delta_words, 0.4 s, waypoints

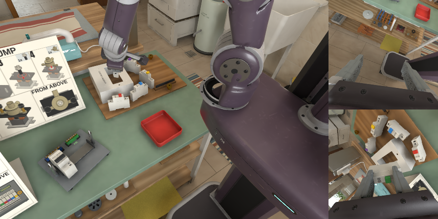R -143 469 631, -13 78 61, -7 61 -79, 44. L 197 459 -80, -43 77 46, 68 -6 73, 94. Base. Camera 1489, 4 75 66, 100 -5 0

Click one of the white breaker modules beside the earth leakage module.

R left 72 down 9 near 116 tipnear 10 ccw 25 tipright 9 close 10 L right 0 tipaway 0 B500500500
